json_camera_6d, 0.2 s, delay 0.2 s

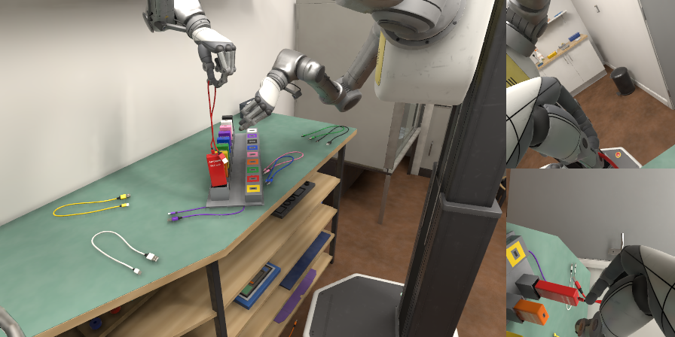R -28 -129 949, -74 59 32, 0 48 -88, 11, tips 15 31 135, 16 70 136, 7 47 80, -11 44 71. L -83 -206 813, 12 95 29, -74 -10 67, 0, tips 19 -45 123, 20 -54 123, 7 -49 68, -11 -46 60. Base. Camera 1373, -4 -88 -48
{"right": {"position": [-0.028, -0.129, 0.949], "rotation": [0.675, 0.647, 0.353, 0.002, 0.477, -0.879], "gripper": 0.011, "thumb": [0.015, 0.031, 0.135], "index": [0.016, 0.070, 0.136], "middle": [0.007, 0.047, 0.080], "ring": [-0.011, 0.044, 0.071]}, "left": {"position": [-0.083, -0.206, 0.813], "rotation": [-0.662, 0.295, -0.689, -0.739, -0.105, 0.666], "gripper": 0.000, "thumb": [0.019, -0.045, 0.123], "index": [0.020, -0.054, 0.123], "middle": [0.007, -0.049, 0.068], "ring": [-0.011, -0.046, 0.060]}, "base": [0.000, 0.000, 0.000]}

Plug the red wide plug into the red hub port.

{"right": {"position": [-0.028, -0.129, 0.950], "rotation": [0.675, 0.647, 0.353, 0.002, 0.478, -0.879], "gripper": 0.011, "thumb": [0.015, 0.031, 0.135], "index": [0.015, 0.071, 0.135], "middle": [0.007, 0.047, 0.080], "ring": [-0.011, 0.043, 0.070]}, "left": {"position": [-0.084, -0.205, 0.811], "rotation": [-0.710, 0.278, -0.647, -0.695, -0.126, 0.708], "gripper": 0.000, "thumb": [0.023, -0.077, 0.103], "index": [0.027, -0.026, 0.099], "middle": [0.007, -0.049, 0.068], "ring": [-0.011, -0.046, 0.060]}, "base": [0.000, 0.000, 0.000]}
